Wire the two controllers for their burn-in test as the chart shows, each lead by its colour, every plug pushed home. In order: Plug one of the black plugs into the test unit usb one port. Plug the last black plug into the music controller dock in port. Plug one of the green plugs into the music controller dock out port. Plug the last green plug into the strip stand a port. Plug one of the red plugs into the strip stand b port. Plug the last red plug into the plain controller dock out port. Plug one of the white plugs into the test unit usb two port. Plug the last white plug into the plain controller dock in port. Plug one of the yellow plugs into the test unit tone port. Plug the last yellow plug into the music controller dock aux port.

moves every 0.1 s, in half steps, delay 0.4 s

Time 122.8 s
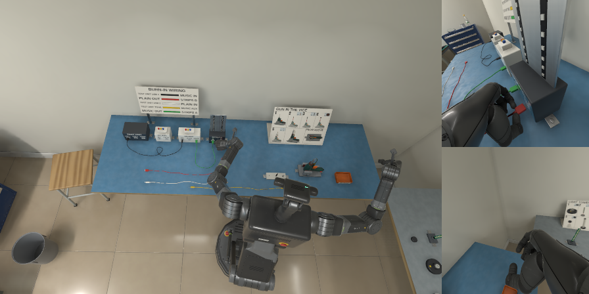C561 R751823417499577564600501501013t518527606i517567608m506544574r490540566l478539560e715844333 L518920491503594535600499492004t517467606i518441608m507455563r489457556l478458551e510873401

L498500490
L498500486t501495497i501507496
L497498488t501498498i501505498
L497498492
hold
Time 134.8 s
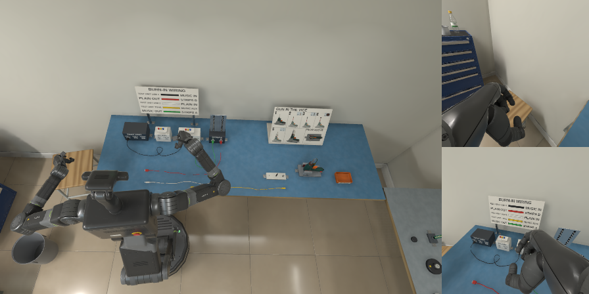C561 R446827441443582504507500600013t518527606i517567608m506544574r490540566l478539560e514850383 L269886440520577561595500468014t517473607i517433608m507456574r490460566l478461559e265852327

B500537508
B499532508
B500528506
B500524505
B500520504
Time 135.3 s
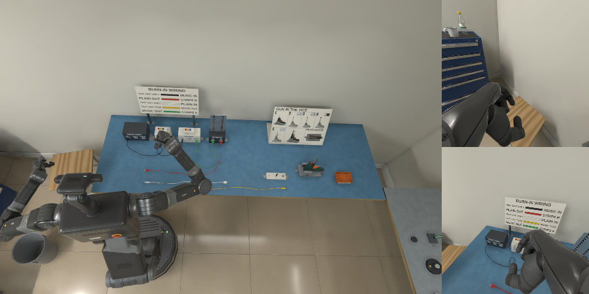C561 R419827440443582502503500600013t518527606i517567608m506544574r490540566l478539560e488850385 L241886432518577562596500472014t517473607i517433608m507456574r490460566l478461559e240852319

B500515504
B500510502
B500505501
hold
hold
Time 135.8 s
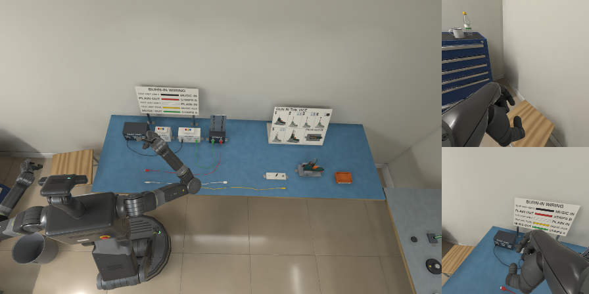C561 R403827439443582501501500600013t518527606i517567608m506544574r490540566l478539560e472850385 L226886427517577562596500474014t517473607i517433608m507456574r490460566l478461559e226852314

hold
hold
hold
R501528507
R502562514
